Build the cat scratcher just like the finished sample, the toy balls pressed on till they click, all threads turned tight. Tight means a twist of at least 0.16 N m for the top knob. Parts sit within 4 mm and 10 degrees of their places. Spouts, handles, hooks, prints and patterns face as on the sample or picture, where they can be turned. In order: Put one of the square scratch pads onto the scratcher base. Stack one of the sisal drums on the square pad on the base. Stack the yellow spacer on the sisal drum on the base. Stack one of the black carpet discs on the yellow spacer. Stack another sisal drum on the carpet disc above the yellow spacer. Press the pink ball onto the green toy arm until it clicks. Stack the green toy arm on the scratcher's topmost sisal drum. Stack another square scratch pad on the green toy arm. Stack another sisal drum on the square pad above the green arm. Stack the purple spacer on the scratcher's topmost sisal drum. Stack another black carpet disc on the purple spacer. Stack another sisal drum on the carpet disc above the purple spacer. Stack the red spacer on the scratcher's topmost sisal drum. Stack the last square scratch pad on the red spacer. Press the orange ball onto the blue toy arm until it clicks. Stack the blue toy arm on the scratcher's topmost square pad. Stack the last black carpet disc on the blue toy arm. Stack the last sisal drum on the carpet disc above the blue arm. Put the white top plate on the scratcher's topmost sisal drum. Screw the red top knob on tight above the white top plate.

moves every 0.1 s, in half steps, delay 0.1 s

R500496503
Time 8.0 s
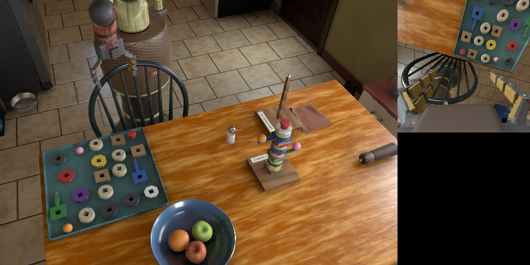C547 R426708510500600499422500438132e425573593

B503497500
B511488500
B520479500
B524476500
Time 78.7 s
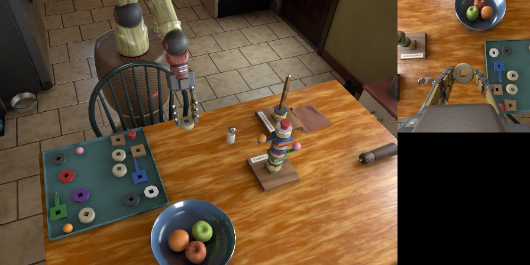C547 R496723477513593464406500466053e445600578

R592464550
R592464550
R591466552500500497500
R591466552
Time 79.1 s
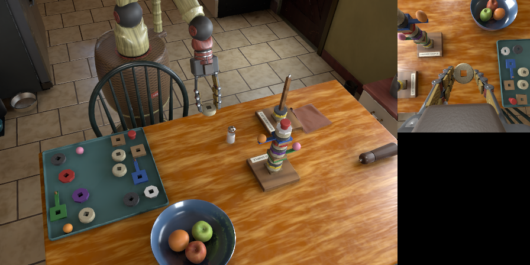C547 R516716488512593464406499467053e451599584

R591466552
R590464549
R589466551
R589466551
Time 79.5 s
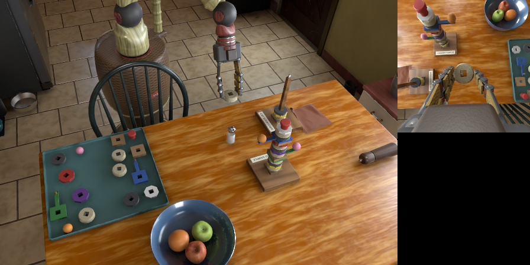C547 R540708501513592464406500467053e459600589

R589468551
R591468552
R591474552
R593476552
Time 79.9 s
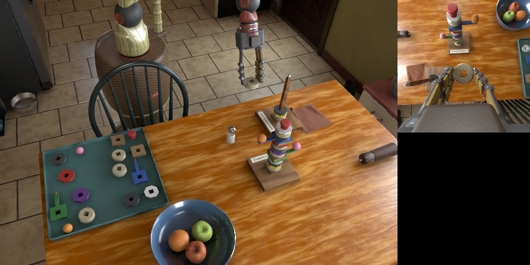C547 R560702512513593464406500467053e469602591

R593480552
R593484552
R591488552
R585492549
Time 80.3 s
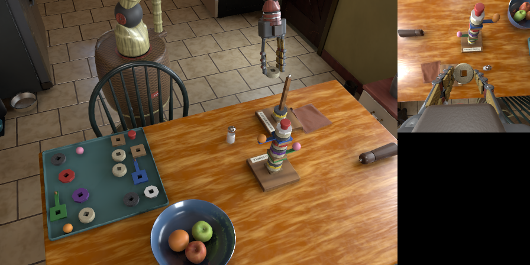C547 R579699522512593464406500467053e478606592

R576492544
R554494533
R531494520
R512496508
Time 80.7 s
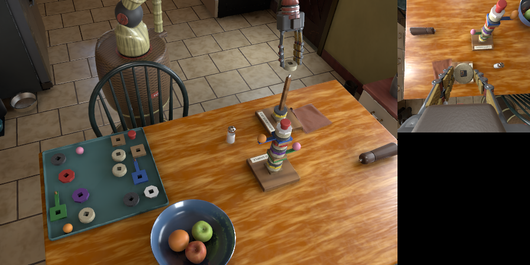C547 R596698532512593464406500467053e489613593

hold
hold
hold
hold
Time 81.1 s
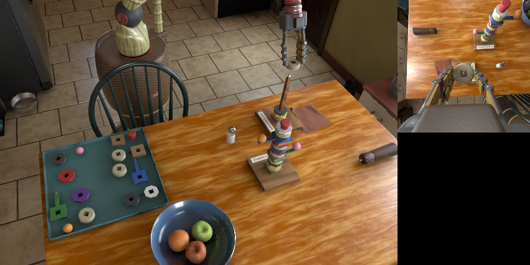C547 R598698533513593465406501467053e491614593

R494496500
R493496499
hold
hold
hold
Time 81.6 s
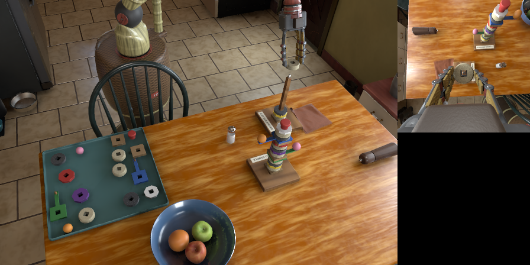C547 R597698533513593465406501467053e490613593

R497508500
R496520499501500499500
R496532499
R496538499503498497500
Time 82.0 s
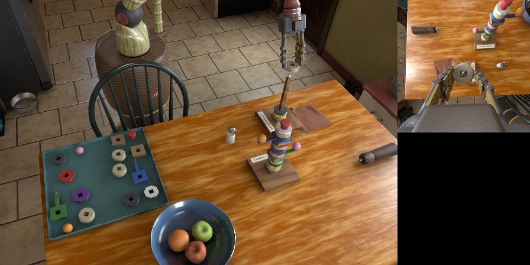C547 R597701532514593465406501467053e491614593

R497540500
R497536500
R496528502
R496524502
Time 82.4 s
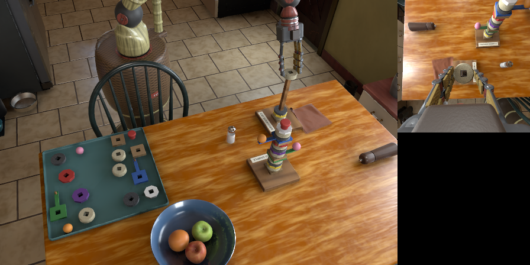C547 R597711532515593466406502466053e492616592

R497530500
R497546500
R497562500499500499500
R496572502
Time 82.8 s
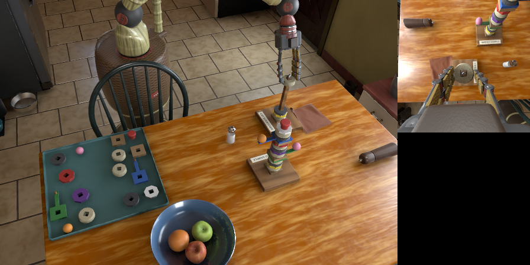C547 R597722532515593466406502466053e494620591

R496576502
R496578502
R496578502
R497576500
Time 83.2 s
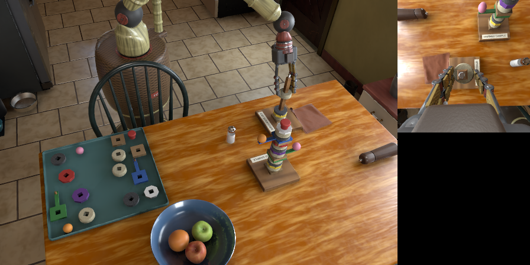C547 R597737532515593466406503466053e498624590

R497572500
R497564500
R496544502
R496524502499500499516
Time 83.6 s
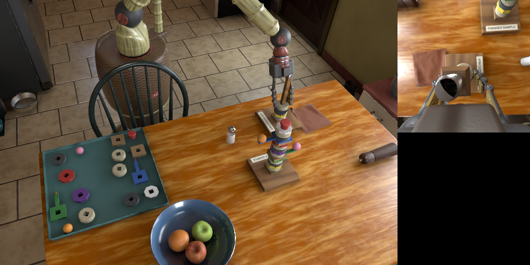C547 R597754532515593466406502466053e502632588

R496506502
R496500502
hold
hold
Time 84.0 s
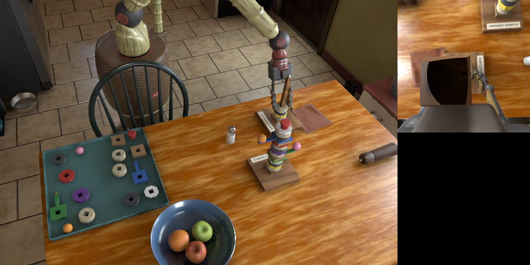C547 R597756533515592465406503466055e503634588

hold
hold
R497496500
hold
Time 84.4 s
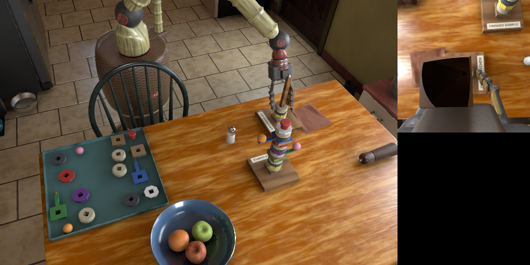C547 R597756532515592465406503466070e503634588

hold
R493488510
R488478522
R482460543
R472448555500500500473
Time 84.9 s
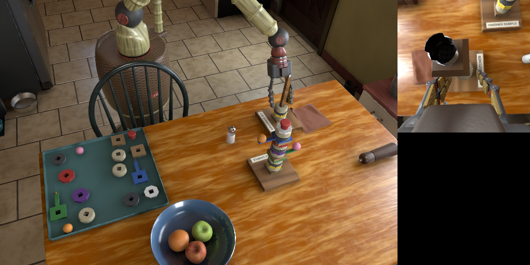C547 R595752537515592465406503466070e501630591

R446448545
R420458523
R403474494503500503500
R397484474
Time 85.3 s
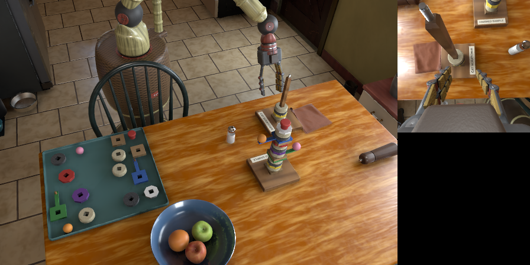C547 R583744544516592465406503465065e492620595

R394490469504502504500
R394490469504500504500
R394490469507500504500
R394490469507500504500
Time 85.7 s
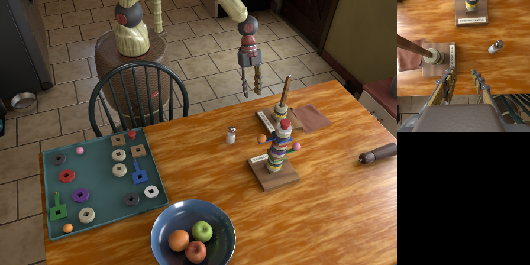C547 R560742537515594468406503465043e478611594

R394492469506500503500
R394496469504500504500
R394496469506500505500
R394496469506500505500
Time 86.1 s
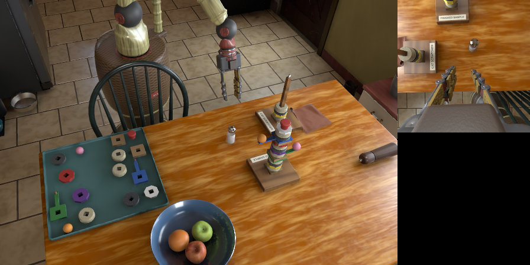C547 R538741530513595472406503465043e465605592

R395496467504500504500
R395496470506500503500
R395498470507498504500
R395498467506498505500
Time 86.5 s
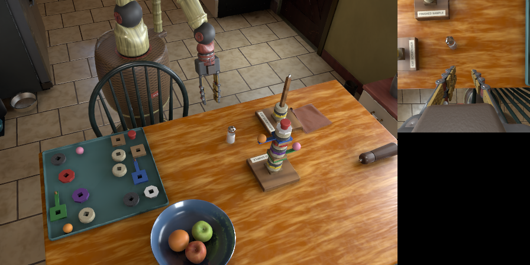C547 R512741522511597477407503464043e451600590

R395502467506500505500
R395502470504500504500
R395502470504500504500
R395502467504500504500
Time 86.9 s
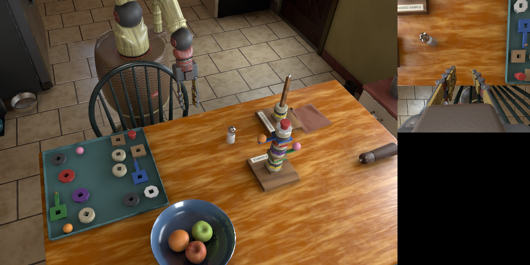C547 R492742516509598481407502463043e445599589

R395504467506500505500
R395506467507500504500
R396508469504498504500
R396508469504498504500
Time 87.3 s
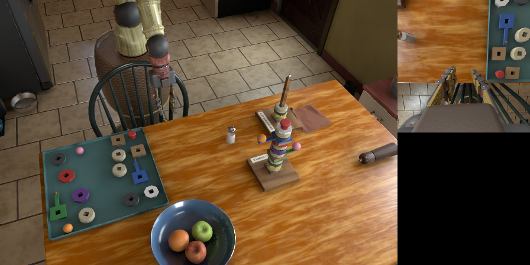C547 R469744509508599486407502463043e438598585

R395508470506500505500
R395510467506500505500
R395512467504500504500
R396512469504500504500
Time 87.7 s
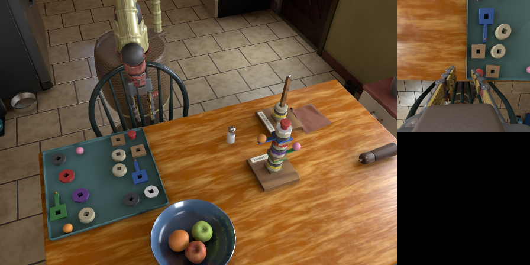C547 R447746502506599490408502462043e431600579

R398512470505500507500
R398514467505500507500
R396516469506498505500
R396516469504498504500
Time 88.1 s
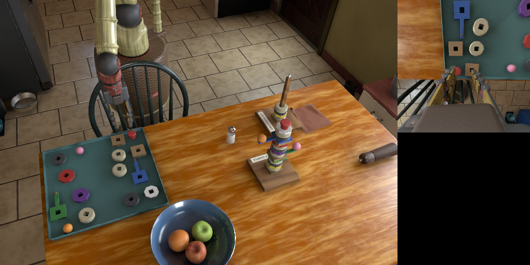C547 R424750495504600495408502462043e423603571

R398516470503500506500
R398518470503500506500
R401522470503500506500
R402526468503500506500
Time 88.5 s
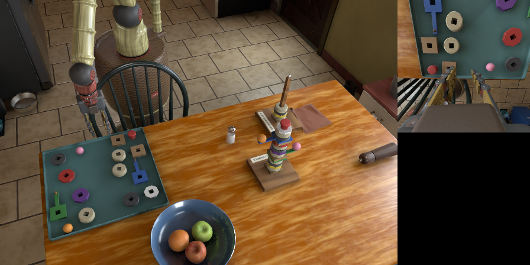C547 R402755488502600498408501461043e413609562

R409530472
R422532476500498503500
R445524483
R467514489
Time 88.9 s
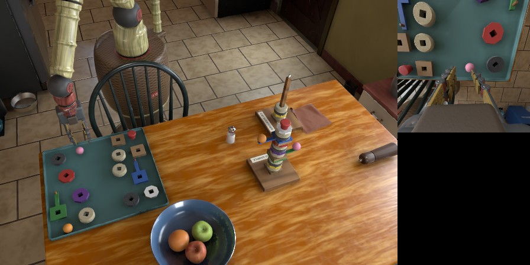C547 R383762482501600500408501460043e403616553

R484504497
hold
hold
hold
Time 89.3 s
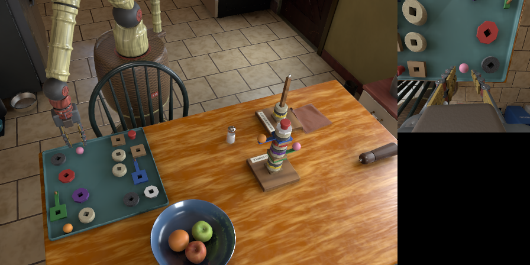C547 R380763481500600500408500460043e401618552

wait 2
R503496503
hold
R503496503
hold
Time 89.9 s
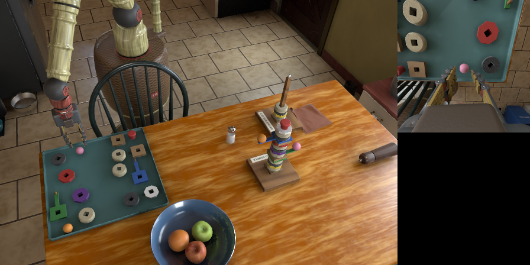C547 R381763481500600500408500460043e401618552

hold
hold
R499508501
R497520500
R497532500
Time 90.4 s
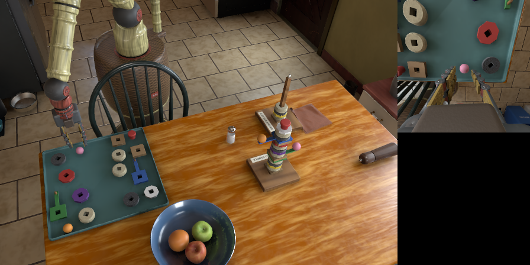C547 R380765481500600500408500460043e401620550

R499536501500500500460
R500532503500500500460
R501522501499500501460
R500512503
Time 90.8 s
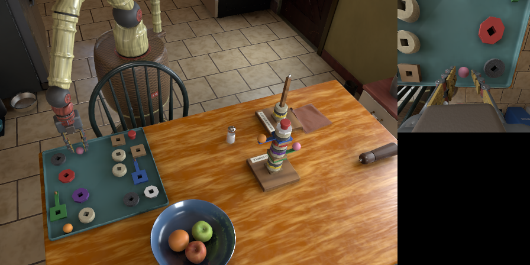C547 R380772481500600500408500460043e400624547

hold
hold
hold
hold
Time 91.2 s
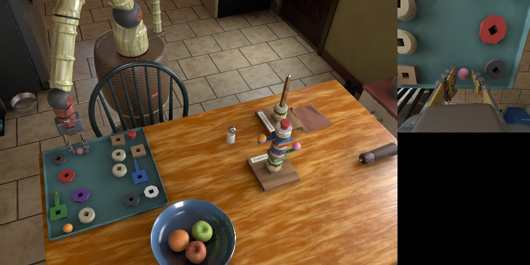C547 R380774481500600500408500460043e400625546

R501496501500500500460
hold
hold
R500496503
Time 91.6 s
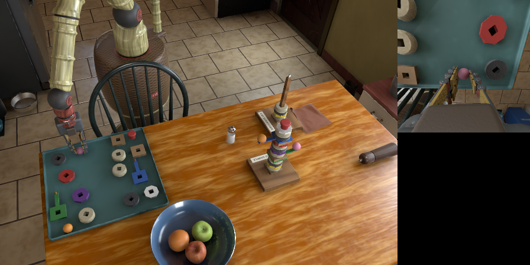C547 R380774481500600500408500460030e400625546

hold
R500494503
R500486503
R500472503
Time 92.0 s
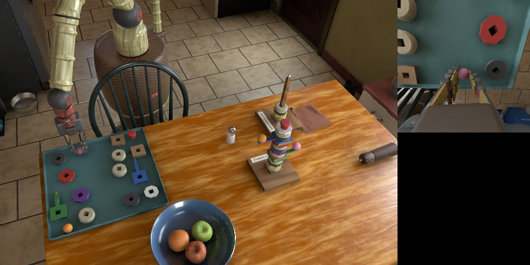C547 R380774481500600500408500460029e400625546

R499452499
R498442490
R494456459
R488478427
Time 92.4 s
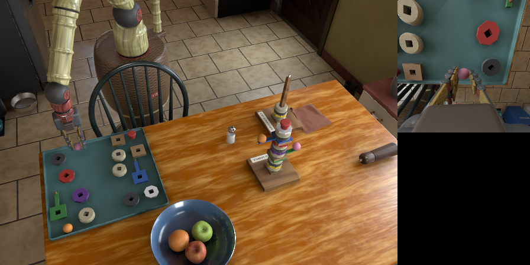C547 R380765480500600500408499460029e401620550

R482494409
R481496402
R482494403
R482492406
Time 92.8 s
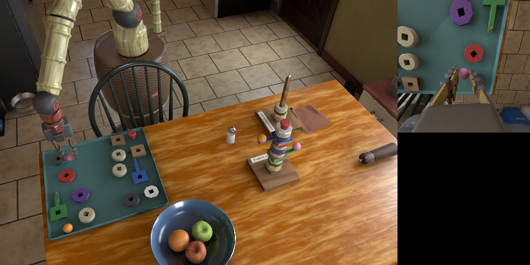C547 R376763458500600501408501460029e398631537

R482494406
R484496405
R485498412
R486496426
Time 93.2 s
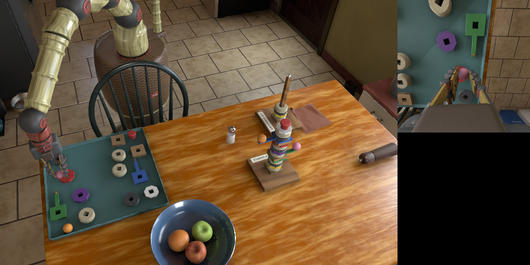C547 R373762440500600501408500460029e397642528

R490494448
R494494471
R498496490
hold
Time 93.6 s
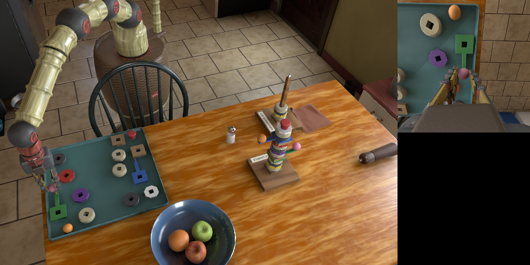C547 R370762427500600501408500460029e395653521

R500496503
hold
hold
R498502509
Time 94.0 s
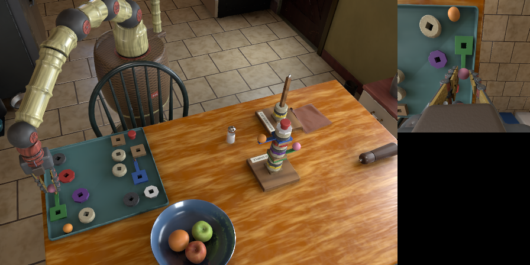C547 R370762426500600500408500460029e395654521

R498510514
R498518517
R499524513
R499524507
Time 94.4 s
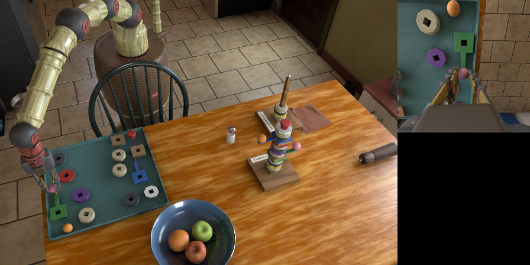C547 R370766428500600500408500460029e395653522

R500520503
R500516503
R502516504
R502514504
